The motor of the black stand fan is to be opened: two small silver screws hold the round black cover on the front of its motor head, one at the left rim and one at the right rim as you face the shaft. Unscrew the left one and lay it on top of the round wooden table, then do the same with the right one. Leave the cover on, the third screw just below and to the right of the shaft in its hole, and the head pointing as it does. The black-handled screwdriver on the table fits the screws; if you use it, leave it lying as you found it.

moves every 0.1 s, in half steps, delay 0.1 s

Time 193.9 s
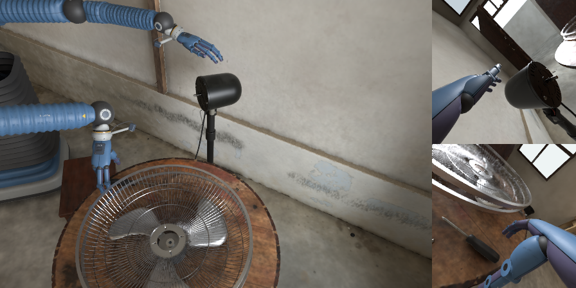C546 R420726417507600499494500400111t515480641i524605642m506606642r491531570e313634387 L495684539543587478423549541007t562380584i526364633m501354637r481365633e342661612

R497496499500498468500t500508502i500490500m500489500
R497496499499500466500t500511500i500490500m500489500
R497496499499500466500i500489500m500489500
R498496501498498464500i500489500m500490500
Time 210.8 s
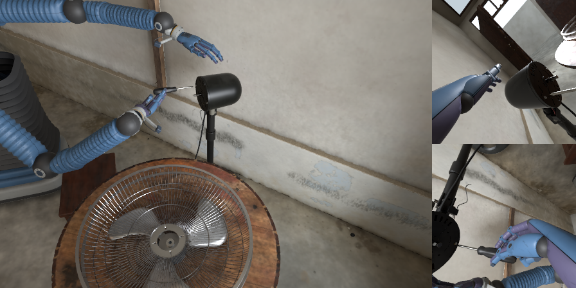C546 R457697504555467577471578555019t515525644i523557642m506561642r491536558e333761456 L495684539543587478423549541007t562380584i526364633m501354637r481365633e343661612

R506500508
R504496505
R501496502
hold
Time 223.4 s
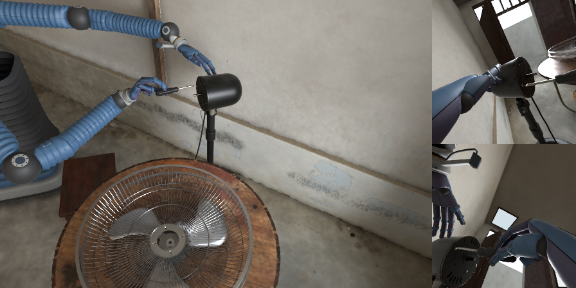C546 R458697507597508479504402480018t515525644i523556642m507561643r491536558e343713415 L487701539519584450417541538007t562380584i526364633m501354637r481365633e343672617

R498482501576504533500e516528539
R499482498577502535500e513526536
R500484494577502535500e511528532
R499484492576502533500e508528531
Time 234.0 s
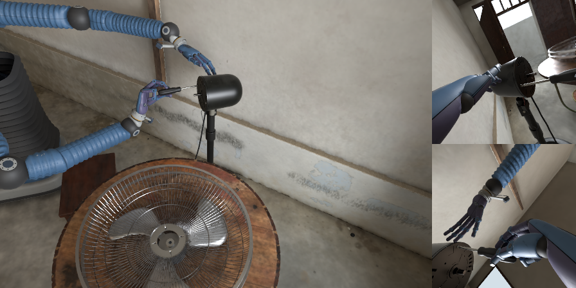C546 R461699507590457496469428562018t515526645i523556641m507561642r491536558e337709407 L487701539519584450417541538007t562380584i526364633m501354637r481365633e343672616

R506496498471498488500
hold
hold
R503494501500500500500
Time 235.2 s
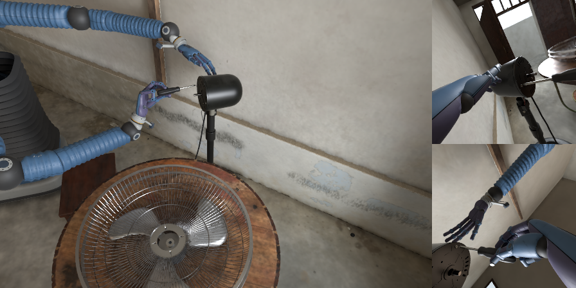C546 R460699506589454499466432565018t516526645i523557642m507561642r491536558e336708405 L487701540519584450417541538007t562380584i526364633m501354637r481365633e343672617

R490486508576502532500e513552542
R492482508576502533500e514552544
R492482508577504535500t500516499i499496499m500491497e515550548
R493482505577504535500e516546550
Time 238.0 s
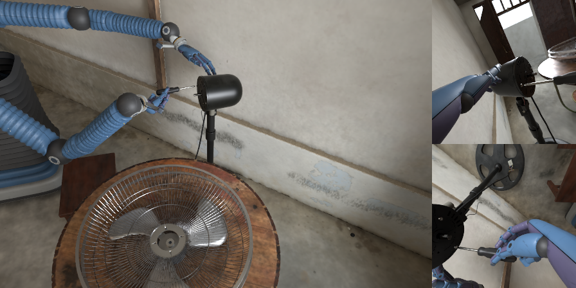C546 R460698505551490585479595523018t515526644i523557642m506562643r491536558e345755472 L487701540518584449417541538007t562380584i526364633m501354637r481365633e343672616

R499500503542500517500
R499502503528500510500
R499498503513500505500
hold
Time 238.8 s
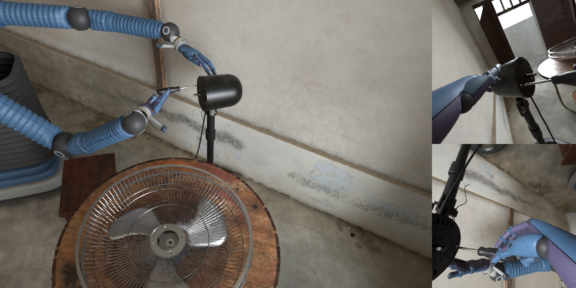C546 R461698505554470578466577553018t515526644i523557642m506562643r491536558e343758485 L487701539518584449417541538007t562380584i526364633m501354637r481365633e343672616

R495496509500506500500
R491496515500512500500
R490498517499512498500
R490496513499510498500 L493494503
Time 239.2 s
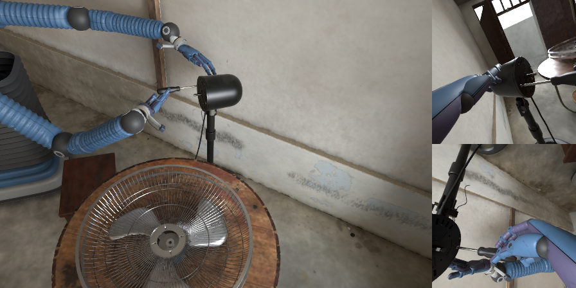C546 R461698506558470576468577555018t515526644i523557642m506562643r491536558e341760487 L487701539518584449417541538007t562380584i526364633m501354637r481365633e343672616

R493494509500506500500
R497494503
hold
hold
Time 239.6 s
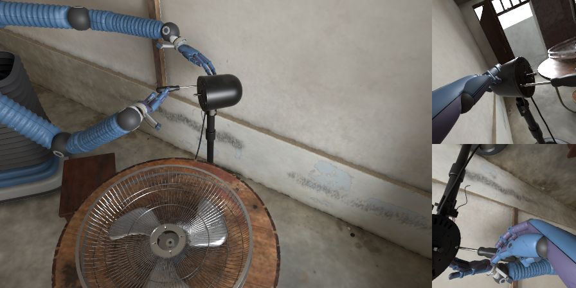C546 R460698508561470573471578556018t515526644i523557642m506562643r491536558e339762488 L487701539518584449417541538007t562380584i526364633m501354637r481365633e343672616

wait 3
R499496503
hold
R498494501492500497500
R500490500477500492500
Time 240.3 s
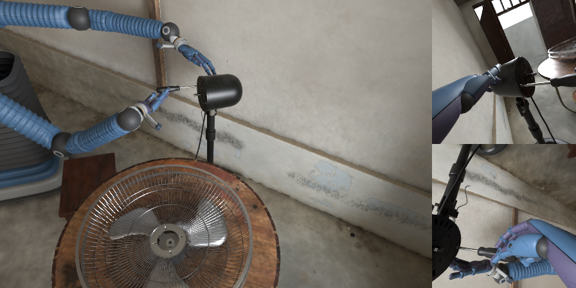C546 R460698508561470573471578556018t515526644i523557642m506562643r491536558e339762488 L487701539518584449417541538007t562380584i526364633m501354637r481365633e343672616

R500490500467500488500
R498490501462500487500
R497492499462498487500
R500488500462498487500
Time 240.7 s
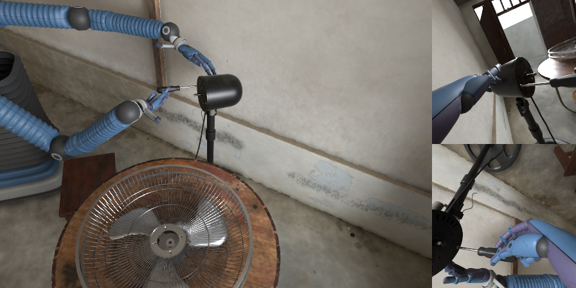C546 R460698508559481578477589538018t515526644i523557642m506562643r491536558e341760480 L487701539518584449417541538007t562380584i526364633m501354637r481365633e343672616

R499488503462500487500
R499488503462500487500t500515500m500488495
R498490501462500487500
R498490501462500487500
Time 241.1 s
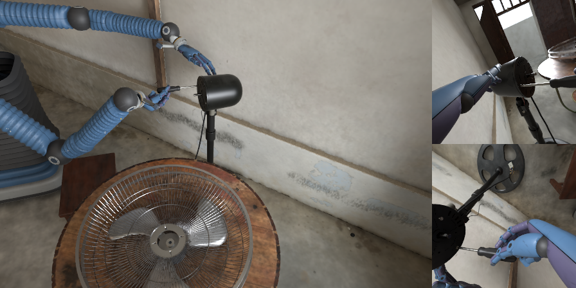C546 R461698508558498582486598512018t515526644i523557642m507562643r491536558e343755470 L487701539518584449417541538007t562380584i526364633m501354637r481365633e343672616

R497490503462500487500
R499490503462498487500
R499488503463498489500
R498488505465500488500
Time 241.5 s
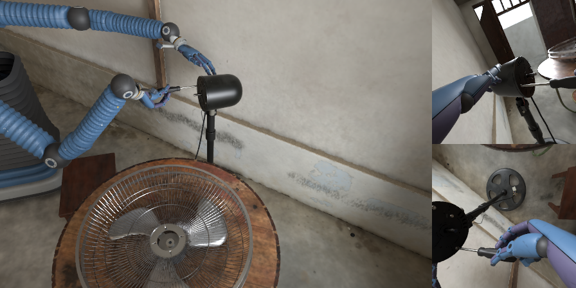C546 R461698508558516580495599484018t514526645i523557642m507562643r491536558e345750461 L487701539518584449417541538007t562380584i526364633m501354637r481365633e343672616

R498490505464500487500
R498492505462500487500
R498492505462500487500
R499490507462500487500
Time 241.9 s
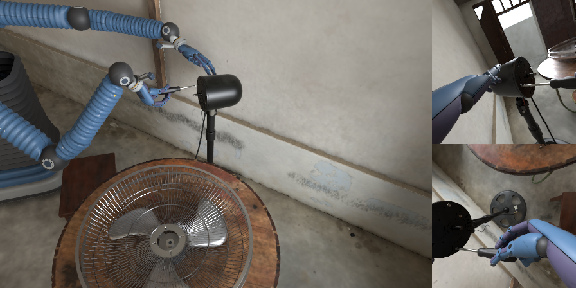C546 R461698508560532574503591458018t514526645i523557642m507562643r491536558e347745454 L487701539518584449417541538007t562380584i526364633m501354637r481365633e343672616

R499490507462500487500
R498490505462498487500
R498494505464498487500t503515499
R499494507464500487500
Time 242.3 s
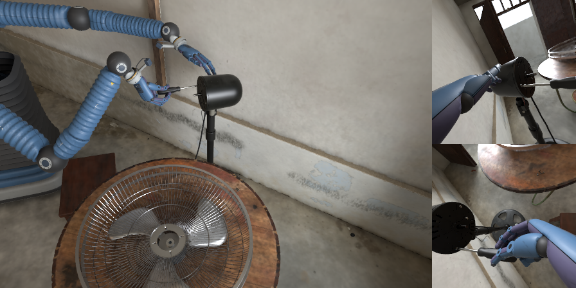C546 R461697509563546563511575435018t513526645i523557642m507562643r491536558e348739448 L487701539518584449417541538007t562380584i526364633m501354637r481365633e343672616

R499492507462500487500
R498492510462500487500
R498494510464500487500
R499496507464498487500
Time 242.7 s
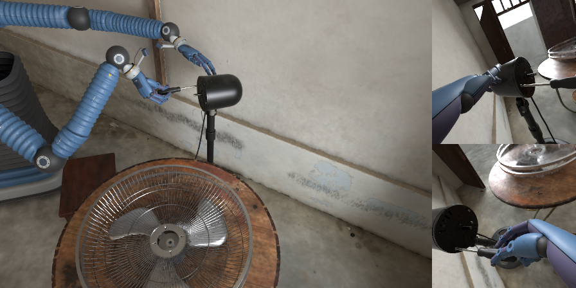C546 R461697509567555549517553417018t514526644i523557642m507562643r491536558e350734443 L487701539518584449417541538007t562380584i526364633m501354637r481365633e343672616

R500494506462498487500
R499494509462500487500
R498496510464500487500
R497498508464500487500
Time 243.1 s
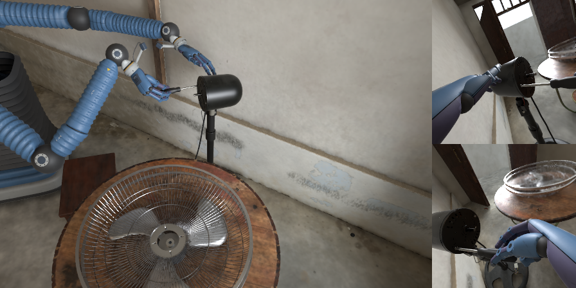C546 R461697509572561534522527406018t514526644i523556642m507562643r491536558e351729440 L487701539518584449417541538007t562380584i526364633m501354637r481365633e343672616

R499496509462500487500
R499494507462498487500
R499496507462498487500
R499500509464500487500
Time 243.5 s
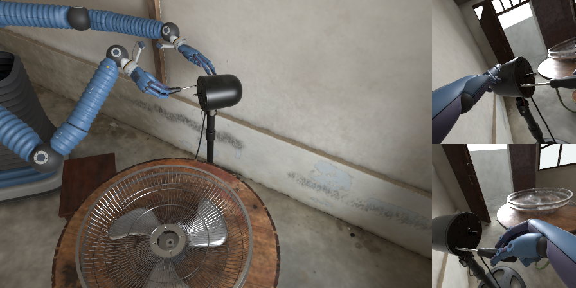C546 R461697509577561518523498403018t514526644i523556642m507561643r491536558e352725437 L487701539518584449417541538007t562380584i526364633m501354637r481365633e343672616

R498498510464500487500
R499498507462498487500
R500498504462498487500
R500500506462500487500t503516500
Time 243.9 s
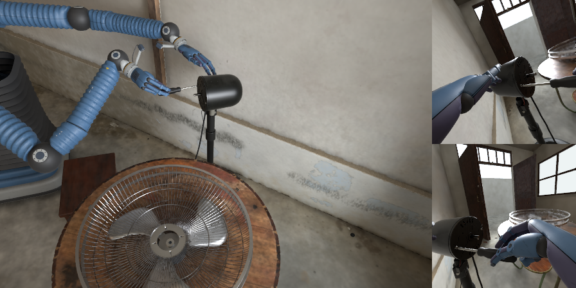C546 R460697510583556502523470407018t514526644i523556642m507561643r491536558e352722435 L487701539518584449417541538007t562380584i526364633m501354637r481365633e343672616

R499500507464500487500
R500500506464498487500
R500500504462498487500
R500500506462500486500
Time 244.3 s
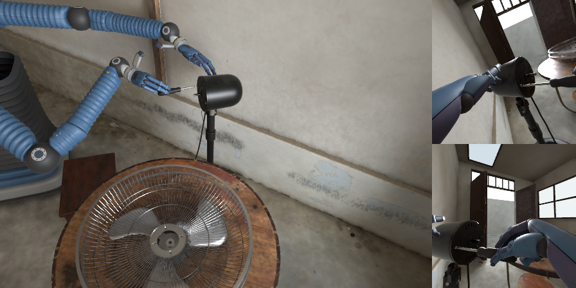C546 R460698510587547488519444419018t515526645i523556642m507561643r491536558e352720432 L487701539518584449417541538007t562380584i526364633m501354637r481365633e343672616

R500502506463500485500
R499502507464500487500
R501502502462498487500
R501500502462498487500
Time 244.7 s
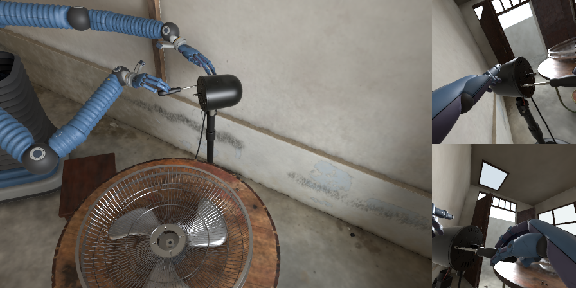C546 R460698510591534477513423438018t515526645i523556642m507561643r491536558e351718430 L487701539518584449417541538007t562380584i526364633m501354637r481365633e343672616

R502500504462500487500
R500500506462500487500
R501500502462498487500
R502502499464498487500
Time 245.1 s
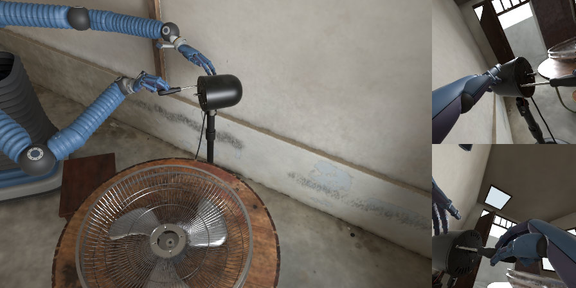C546 R460698510594518470506408462018t515526645i523556642m507561643r491536558e350716427 L487701539518584449417541538007t562380584i526364633m501354637r481365633e343672616

R502502499464498487500
R503500501462498487500
R503500501462500487500
R503500501462500487500
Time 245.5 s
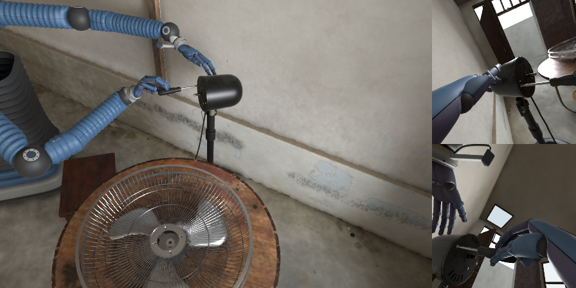C546 R460698510595501468497401488018t515526645i523556642m507561643r491536558e348714423 L487701539518584449417541538007t562380584i526364633m501354637r481365633e343672616

R502502499462498487500
R502500499462498487500
R504500498462498487500
R504498498462498487500
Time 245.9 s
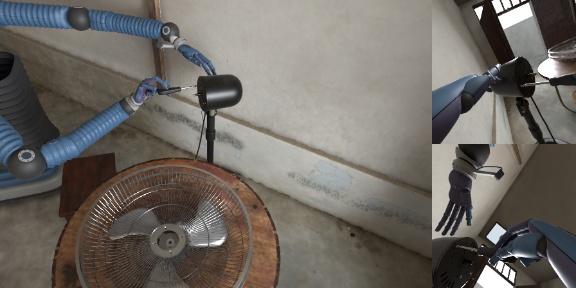C546 R460699509594484470489402516018t515526645i523557642m507561643r491536558e346712419 L487701539518584449417541538007t562380584i526364633m501354637r481365633e343672616

R503500497462498487500
R503500497464498487500
R504500498462498487500
R504498498462500487500
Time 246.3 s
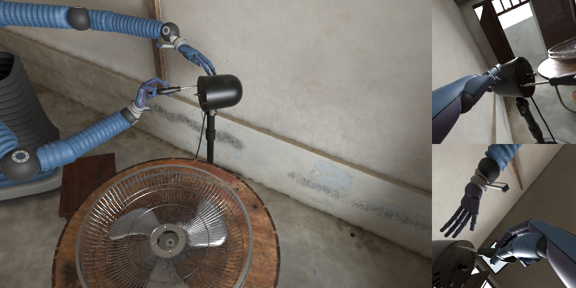C546 R461699509592468478480411541018t516526645i523557642m507561643r491536558e344708414 L487701539518584449417541538007t562380584i526364633m501354637r481365633e343672616

R504496498462500487500
R503496497462498487500
R504498494462498487500
R505496496462498487500
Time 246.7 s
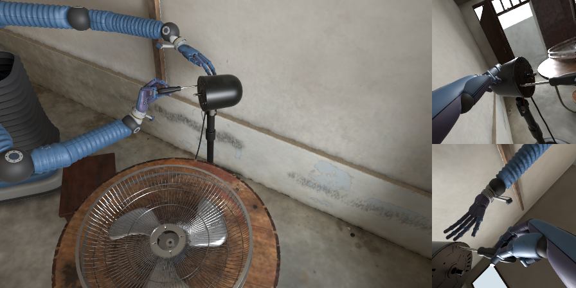C546 R461699509589455489472428564018t516526645i523557642m507561643r491536558e342704410 L487701539518584449417541538007t562380584i526364633m501354637r481365633e343672616

R503494497470498491500
hold
hold
R502494504500500500500
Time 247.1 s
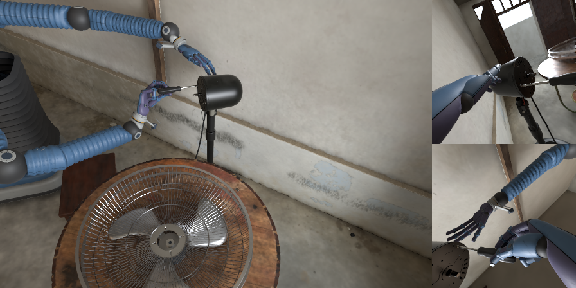C546 R461699509586448499467444576018t516526645i523557642m507561643r491536558e340700407 L487701539518584449417541538007t562380584i526364633m501354637r481365633e343672616

hold
R496494502t500516499i500497499m499489495
R493494499
R491492499503500501500
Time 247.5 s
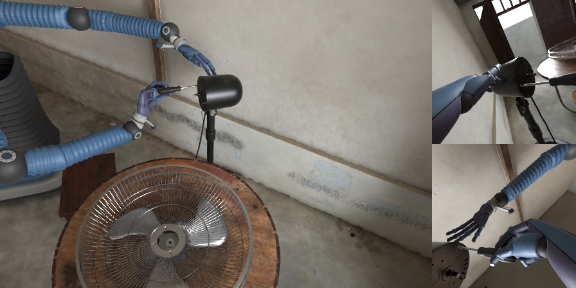C546 R460699509586448499467445577018t516526645i523557642m507561643r491536558e340700406 L487701539518584449417541538007t562380584i526364633m501354637r481365633e343672616

R492492501519500505500
R491492504539500512500
R491492510560502519500
R491486510573502524500e521552545
